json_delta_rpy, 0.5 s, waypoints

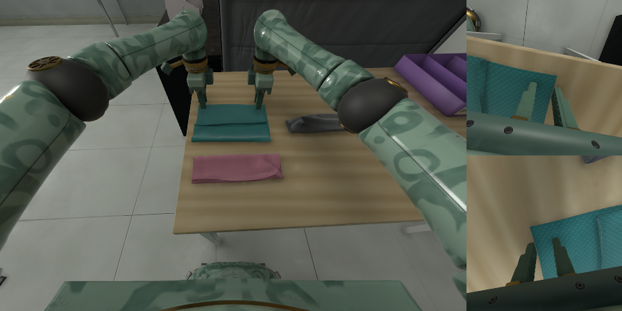R 688 -90 24, -1 2 -100, -100 0 1, 26. L 690 106 26, 0 0 -100, 100 1 0, 25. Base. Head 0 57. Camera 221 0 400, 54 0 -84, 0 -100 0

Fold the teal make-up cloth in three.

{"right": {"position": {"x": 4.3, "y": -4.2, "z": -14.1}, "rotation": {"roll": 0.1, "pitch": 0.1, "yaw": 0.0}, "grip": 0.21}, "left": {"position": {"x": 5.9, "y": -3.2, "z": -14.6}, "rotation": {"roll": 0.0, "pitch": 0.1, "yaw": 0.0}, "grip": 0.20}, "base": {"forward": 0.2, "left": 0.1, "turn_left": 0.0}, "head": {"pan": -0.2, "tilt": 0.0}}
